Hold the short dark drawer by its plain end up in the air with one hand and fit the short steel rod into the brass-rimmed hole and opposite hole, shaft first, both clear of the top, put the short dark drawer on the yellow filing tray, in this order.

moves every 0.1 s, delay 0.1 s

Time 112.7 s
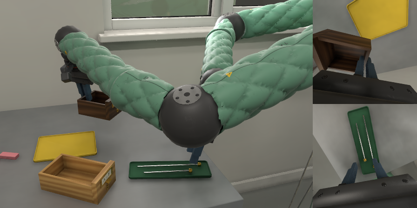C524 R525615423477597499496500600045e575543542 L441597479510597524408500538008e519556371

Le493480501
Le493481503
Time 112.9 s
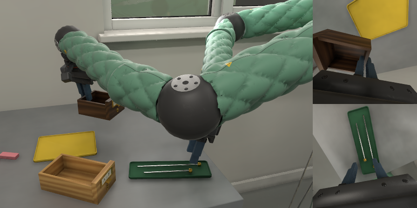C524 R525616423477597499496500600045e575543542 L441597480510597524408500538008e518551370

Le494481503
Le494481503
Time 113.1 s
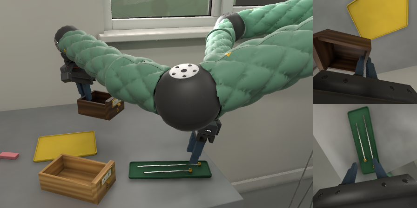C524 R525615423477597499496500600045e575543542 L441596480510597524408500538008e517546369

Le494482504
Le493483507
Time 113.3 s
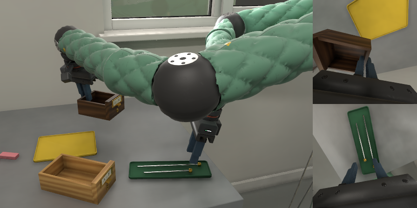C524 R525616423477597499496500600045e575543542 L441597479510597524408500538008e516541368

Le494482506
Le494484507
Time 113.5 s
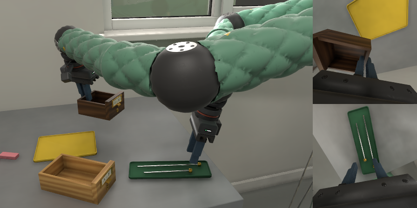C524 R525615423477597499496500600045e575543542 L441596480510597524408500538008e515536367

Le494484508
Le494485509
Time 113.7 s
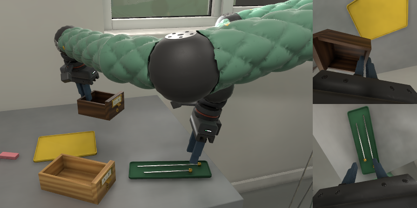C524 R525616423477597499496500600045e575543542 L441596479510597524408500538008e515532367

Le495484508
hold
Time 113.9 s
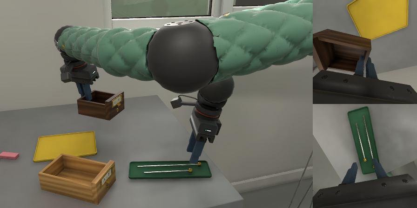C524 R525616423477597499496500600045e575543542 L441596479510597524408500538008e514527367

hold
R501499500
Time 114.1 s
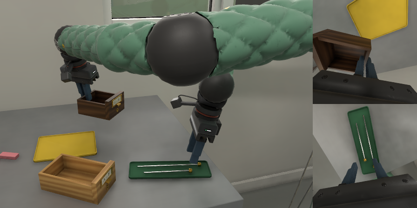C524 R525615423477597499496500600045e575543542 L441596479510597524408500538008e514524367

hold
hold
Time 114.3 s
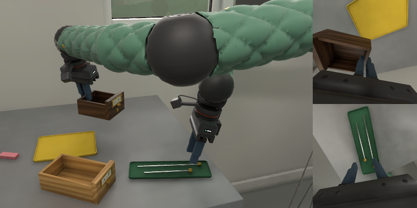C524 R525616423477597499496500600045e575543542 L441596479510597524408500538008e514524367

hold
R504506500500500500472
R506514500
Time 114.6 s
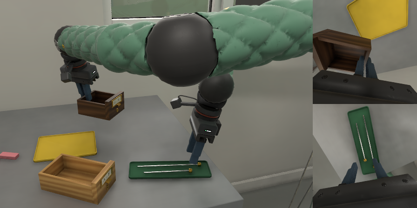C524 R525616423477597499496500600045e575543542 L441596479510597524408500538008e514524367

R506517499500499500500
R505516499e501509493
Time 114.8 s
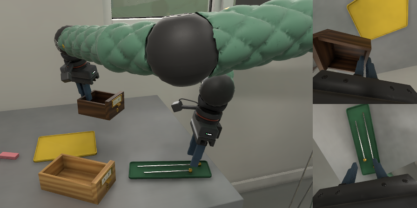C524 R526619423477597499496500600042e576545542 L441596480510597524408500538008e514524367

R503514500
R502511501
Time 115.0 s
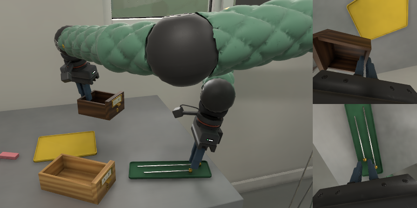C524 R527623422477597499495500600017e576547542 L441596480510597524408500538008e514525367

R502508501
R501504500
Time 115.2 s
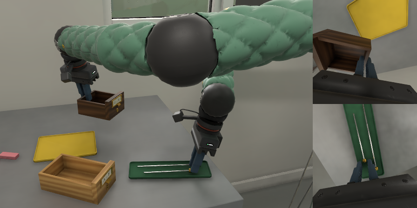C524 R527626422477597499496500600017e576548541 L441596479510597524408500538008e514525367

hold
hold
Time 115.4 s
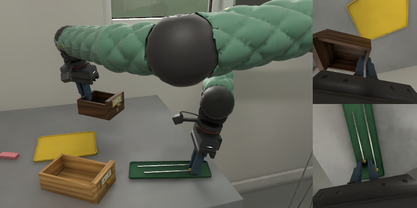C524 R527627423477597499496500600017e577549541 L441596480510597524408500538008e514525367

R502498500500500500483
hold
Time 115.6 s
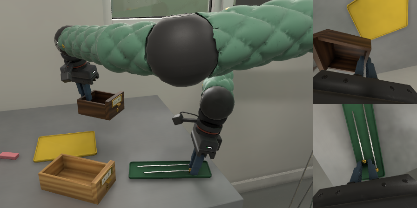C524 R527627422477597499495500600017e577549541 L441596479510597524408500538008e514525367

hold
hold
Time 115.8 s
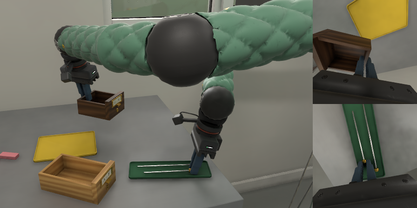C524 R527627422477597499495500600011e577549541 L441596479510597524408500538008e514525367

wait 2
R502489500
R501478500
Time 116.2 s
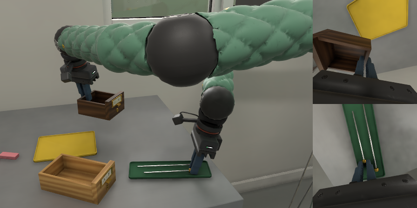C524 R527627422477597499495500600010e577549541 L441596479510597524408500538008e514525367

R501468501e497487501
R500461503500501500500e496482502
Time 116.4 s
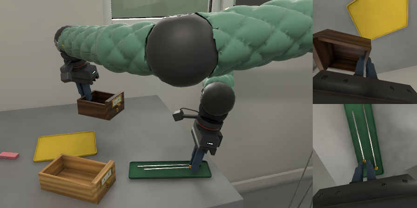C524 R527623422477597499495500600010e576547542 L441596479510597524408500538008e514525367

R496460510500504500500e497482506
R491462517500508501500
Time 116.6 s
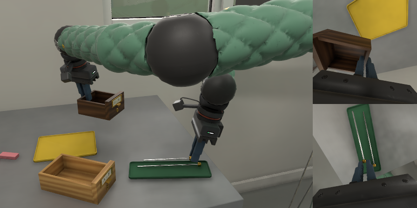C524 R527615423477597499496500600010e575542543 L441596480510597524408500538008e514524367

R486469527500512501500
R482474535500515501500
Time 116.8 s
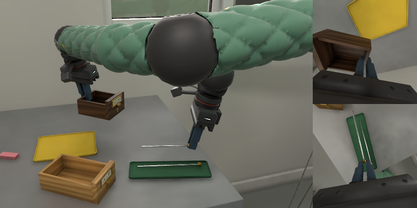C524 R524607427477597500502500600010e575538546 L441596479510597524408500538008e514524367

R479479538500516502500e503492519
R479481538501516502500e502491515
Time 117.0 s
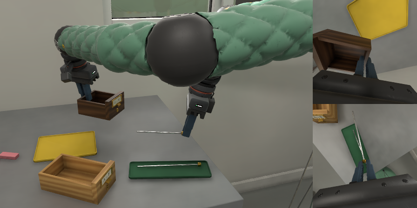C524 R520601434476597503513500599010e576536551 L441596479510597524408500538008e514524367

R482483533501514501500e502494512 Le497500508
R487487526500512501500e502496509
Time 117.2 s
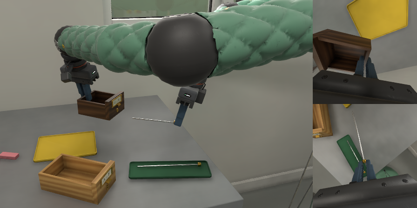C524 R515597443476597506525500597010e576533556 L441596480510597524408500538008e514525367

R492491518500508501500e501499504
R496494510501504501500
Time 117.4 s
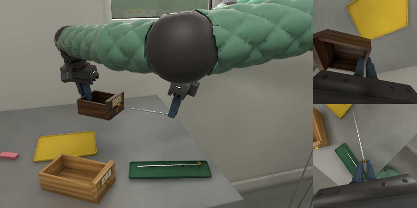C524 R511595449476597508534501594010e577532559 L441596480510597524408500538008e514523367

R499497505
hold
